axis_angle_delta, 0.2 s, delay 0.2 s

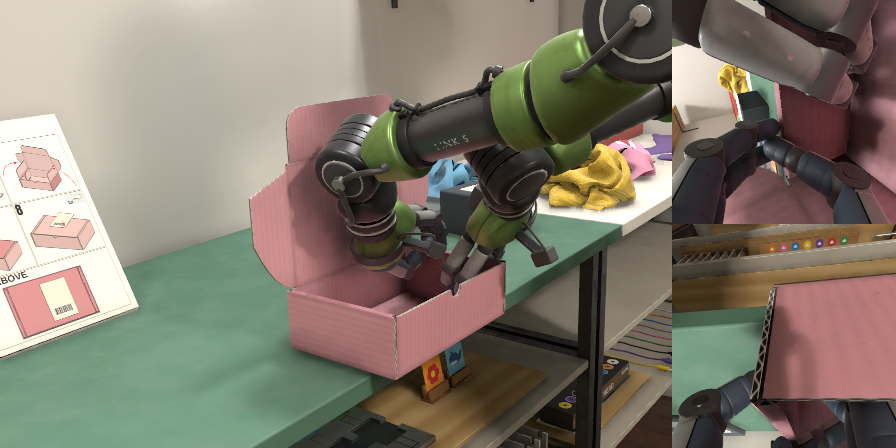R 446 -36 849, 48 -17 -86, 23 97 -7, 4, tips 0 -8 142, 12 14 146, -12 13 146. L 497 -38 892, -10 -91 -41, 26 37 -89, 0, tips 0 -7 136, 12 -12 147, -12 -12 147. Base. Camera 112 851 1189, 49 -83 -26, -87 -49 -6

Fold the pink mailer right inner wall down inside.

right position: 0.0 -0.6 -0.1; rotation: -0.12 0.70 0.70 0.8; gripper: 0.0; thumb: 0.0 0.9 -0.4; index: 0.0 -1.0 -0.4; middle: 0.0 -1.4 -0.6
left position: -0.7 0.2 3.8; rotation: 0.69 0.68 -0.26 1.0; gripper: 4.9; thumb: 0.0 5.7 1.2; index: 0.0 -0.4 -0.1; middle: 0.0 -0.5 -0.1
base: 0.0 0.0 0.0
